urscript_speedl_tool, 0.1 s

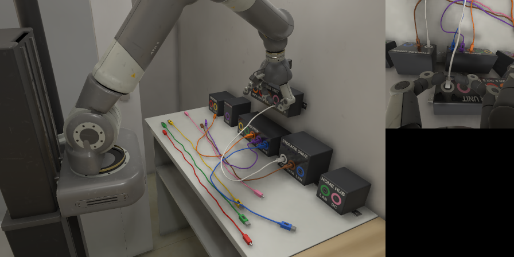R 286 434 987, 14 98 13, -47 -5 88, 19, tips 0 -22 158, 30 125 156, 0 21 160, -30 123 158. Camera 648, 0 47 88, 100 0 0

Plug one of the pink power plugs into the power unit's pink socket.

speedl(in_tool([0.006, 0.001, -0.001, 0.00, 0.00, 0.00]), a=5)
rq_move(226)
set_thumb([0.000, 0.024, -0.001])
set_index([0.000, 0.000, 0.000])
set_middle([0.000, 0.000, 0.000])
set_ring([0.000, 0.000, 0.000])
